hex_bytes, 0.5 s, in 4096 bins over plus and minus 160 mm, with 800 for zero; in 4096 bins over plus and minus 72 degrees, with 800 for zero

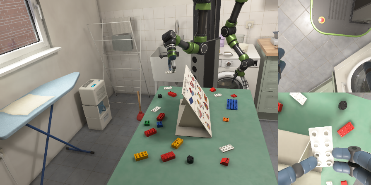R 173 527 1330, 1 100 -8, -5 8 100, 21, tips 0 -19 129, 12 19 130, -12 19 130. L 849 905 1793, 1 100 -4, -44 4 90, 126, tips 0 75 145, 12 -74 147, -12 -74 147. Base. Camera 1627, -5 44 89, 99 11 0

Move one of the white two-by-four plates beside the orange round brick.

5F1BDBCB880280C8D7F318008008008008008008008008007FC803801800800800000800800800800800800800800800800800800
